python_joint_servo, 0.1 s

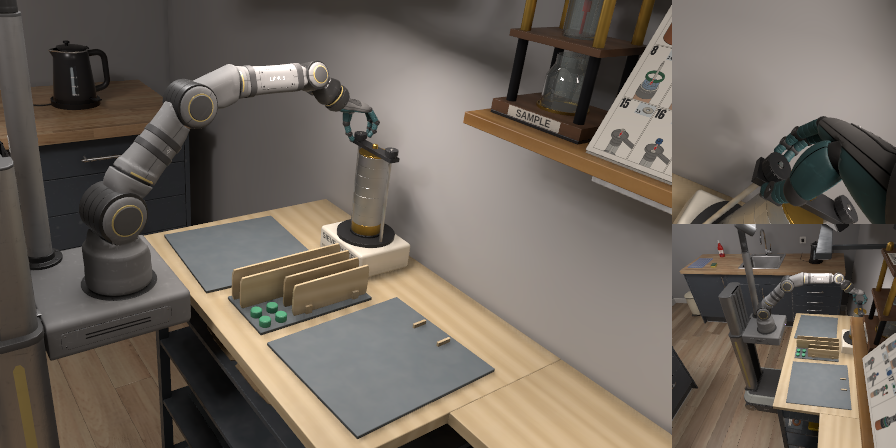R joints -11 36 -7 56 -16 40 32, 696 55 1167, 26 2 -97, 93 -26 25, 34, tips 11 15 105, 20 61 106, 6 61 105. Torso joints 580. Base. Camera -255 -1155 1663, 54 72 -44, 82 -56 8
arm.servo_j([-0.200, 0.621, -0.119, 0.975, -0.274, 0.701, 0.557])
arm.gripper.move(0.034)
arm.move_thumb(0.011, 0.015, 0.105)
arm.move_index(0.020, 0.061, 0.106)
arm.move_middle(0.006, 0.061, 0.105)
torso.move(0.580)
base.move(0.000, 0.000, 0.000)

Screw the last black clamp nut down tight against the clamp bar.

arm.servo_j([0.173, 0.669, 0.350, 0.917, 0.004, 0.699, -0.368])
arm.gripper.move(0.038)
arm.move_thumb(0.012, 0.014, 0.105)
arm.move_index(0.020, 0.064, 0.106)
arm.move_middle(0.006, 0.063, 0.105)
